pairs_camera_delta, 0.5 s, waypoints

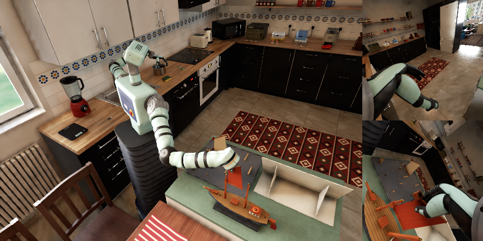R 249 242 1050, 23 82 53, 29 -58 76, 0, tips 14 35 104, 18 47 106, 4 42 103. L -154 -468 1842, 38 92 8, -82 38 -42, 62, tips 13 -2 105, 20 -77 106, 5 -77 106. Base. Camera 1164, -7 -81 -58

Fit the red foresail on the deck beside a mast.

R: position x=+3 y=+34 z=+24 rotation rx=+0.0 ry=+0.0 rz=+0.2 thumb thumb_x=-1 thumb_y=+15 thumb_z=-7 index index_x=-1 index_y=-7 index_z=-3 middle middle_x=+0 middle_y=-7 middle_z=-4 | L: position x=+0 y=+0 z=+1 rotation rx=-0.1 ry=+0.0 rz=+0.0 grip=+1 thumb thumb_x=+0 thumb_y=+0 thumb_z=+0 index index_x=+0 index_y=+0 index_z=+0 middle middle_x=+0 middle_y=+0 middle_z=+0 | base forward=+0 left=+0 turn_left=+0.0
